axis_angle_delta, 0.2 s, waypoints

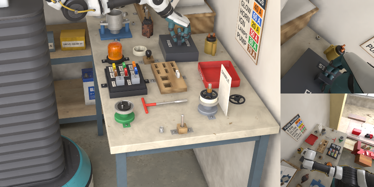R 672 -143 63, 0 0 -100, 100 -6 0, 9, tips 16 35 124, 23 60 125, 6 59 125, -10 40 63, -21 39 56. Base. Camera 144 -1679 895, 19 80 -56, 97 -24 -1

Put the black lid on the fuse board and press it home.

position: 0.0 0.0 2.3; gripper: 0.0; thumb: 0.8 5.0 -3.5; index: -0.4 -2.7 -1.4; middle: -0.2 -2.6 -1.7; ring: 0.0 0.0 -0.2; little: 0.1 0.0 -0.2
base: 0.0 0.0 0.0
